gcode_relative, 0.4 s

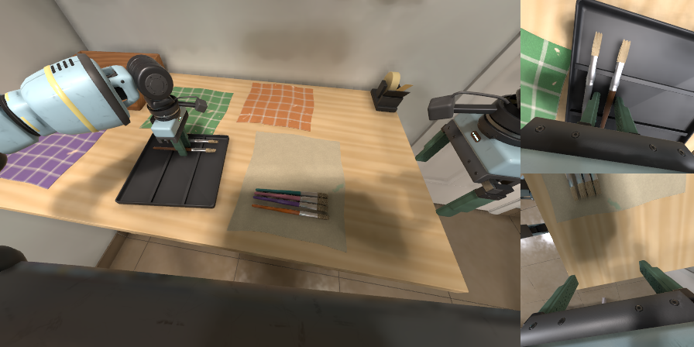R 420 -299 143, 0 0 -100, 100 -9 0, 110. L 568 266 21, -1 -1 -100, -100 -5 1, 27. Base. Head 5 55. Camera 208 6 430, 57 5 -82, 9 -100 0

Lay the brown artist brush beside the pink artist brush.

T2 G91 G1 X-0.3 Y0.1 Z-2.3
